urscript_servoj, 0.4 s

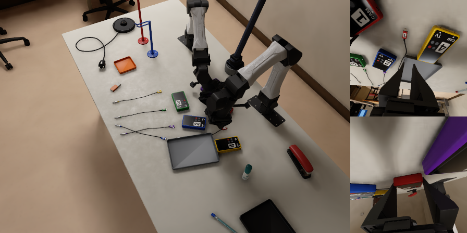R joints 58 26 103 18 59 -39, 248 125 19, -19 66 -72, -96 -28 0, 64. L joints 4 -5 118 49 84 -16, 339 275 80, 30 -13 -95, 35 94 -2, 22. Camera 931 794 1178, -33 -49 -80, -82 58 -1
servoj([1.0169, 0.4506, 1.8010, 0.3226, 1.0327, -0.6770]) # right
rq_move(36) # right
servoj([0.0626, -0.0893, 2.0675, 0.8520, 1.4599, -0.2728]) # left
rq_move(181) # left

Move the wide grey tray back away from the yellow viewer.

rq_move(70) # right
servoj([-0.1037, 0.1564, 1.8110, 0.7518, 1.3287, -0.4359]) # left
rq_move(140) # left
